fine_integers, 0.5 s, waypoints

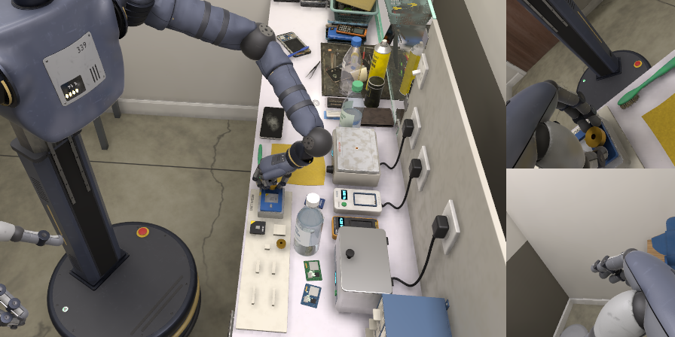R 460 -372 499, 76 36 -54, 45 -89 3, 96, tips 15 -12 123, 21 106 124, 4 106 125, -13 107 122, -28 104 102. L 443 273 58, 0 0 -100, 91 42 0, 24, tips 16 -27 124, 24 -66 125, 6 -66 125, -10 -43 56, -22 -42 51. Base. Camera 896 -499 1097, -38 56 -74, 83 56 1
46011,-37207,49915,-25215,-6232,-13921,9600,1494,-1202,12307,2112,10564,12424,395,10633,12533,-1255,10668,12163,-2815,10436,10223,44315,27265,5756,-16899,-26412,-15,2385,1563,-2715,12356,2379,-6564,12463,642,-6636,12517,-1005,-4335,5559,-2187,-4188,5058,0,0,0

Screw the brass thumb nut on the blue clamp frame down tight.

45972,-37190,49961,-25220,-6229,-13933,9600,1492,-1200,12307,2113,10562,12425,393,10631,12533,-1256,10666,12164,-2815,10434,10224,44220,27379,5761,427,-31447,-42,2561,1560,-2615,12395,2379,-6693,12563,641,-6738,12517,-1000,-4101,6005,-2195,-3963,5481,4,5,-2
